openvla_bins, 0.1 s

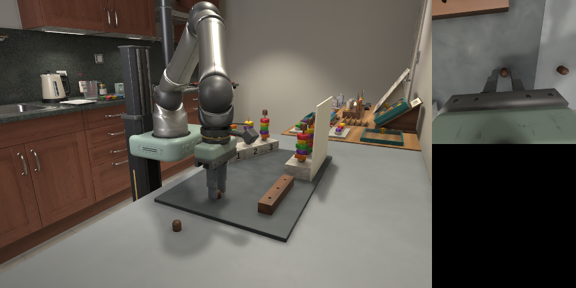R 3 108 641, 2 96 28, -51 25 -82, 28. Base. Camera 314, -2 -96 -28

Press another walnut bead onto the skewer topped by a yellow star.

128 129 128 128 128 128 65 128 128 128
